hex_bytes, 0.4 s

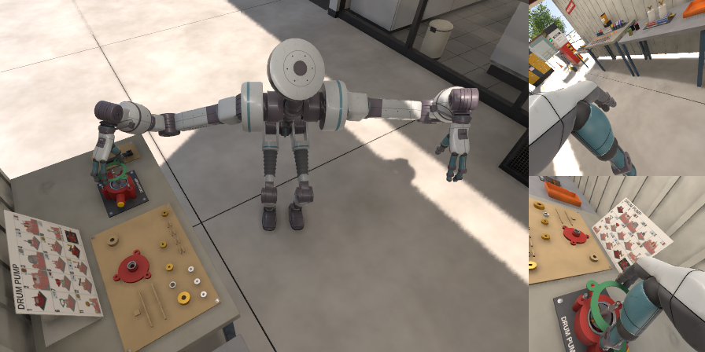R -660 1082 982, -2 100 -2, -35 -3 -94, 108, tips 21 -4 153, 34 124 155, 9 125 155. L 706 971 909, 0 100 0, -2 0 100, 119, tips 21 14 152, 30 -130 154, 6 -130 154. Base. Camera 1230, 0 75 66, 100 0 0

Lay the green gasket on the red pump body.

8007FC871800800800389800800800800800800800800800800800800800800800000800800800800800800800800800800800800
